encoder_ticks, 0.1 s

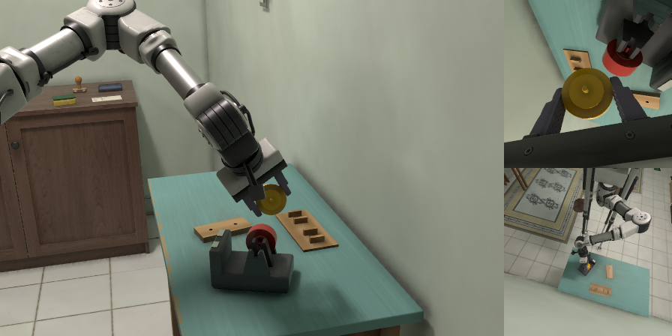R joints -45 109 106 122 116 83 2, 746 -2 162, 47 38 -80, -86 -1 -51, 56. Torso joints 672. Camera 433 -993 608, 25 90 -35, 96 -28 -3
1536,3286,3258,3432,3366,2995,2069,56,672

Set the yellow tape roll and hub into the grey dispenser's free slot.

1572,3285,3268,3450,3371,3051,2123,46,671
